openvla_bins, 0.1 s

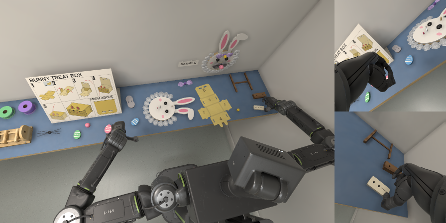R 645 -38 1136, -7 40 91, 7 -91 41, 28, tips 13 12 90, 13 67 92, 5 37 62, -8 34 55, -18 33 50. L -228 104 889, -7 40 91, 21 90 -38, 0, tips 14 -34 89, 16 -43 91, 6 -37 57, -8 -35 51, -18 -34 46. Base. Camera 1019, 7 -40 -91

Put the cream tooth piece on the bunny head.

128 128 128 128 128 128 87 128 128 128 128 128 128 128 128 128 128 128 128 128 128 128 128 128 128 128 128 128 0 128 128 128 128 128 128 128 128 128 128 128 128 128 128 128 128 128 128
